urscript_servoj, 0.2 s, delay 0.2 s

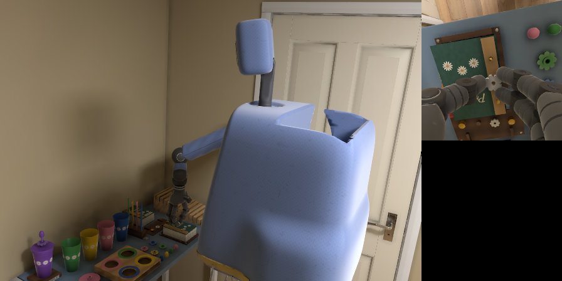R joints 81 60 -110 99 -63 -9 50, 669 -474 106, 0 0 -100, 21 98 0, 11, tips 0 -18 177, 15 15 178, -15 15 178. Torso joints 921. Base. Camera -346 992 1034, 48 -84 -26, -86 -51 6
servoj([1.4050, 1.0556, -1.9117, 1.7353, -1.1056, -0.1592, 0.8731])
rq_move(236)
set_thumb([0.000, -0.018, 0.177])
set_index([0.015, 0.015, 0.178])
set_middle([-0.015, 0.015, 0.178])
set_torso([0.921])
set_base([0.000, 0.000, 0.0000])

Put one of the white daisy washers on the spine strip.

servoj([1.4069, 1.0627, -1.9385, 1.7676, -1.0861, -0.1735, 0.6676])
rq_move(255)
set_thumb([0.000, -0.014, 0.176])
set_index([0.015, 0.012, 0.177])
set_middle([-0.015, 0.013, 0.177])
set_base([0.000, 0.000, -0.0004])
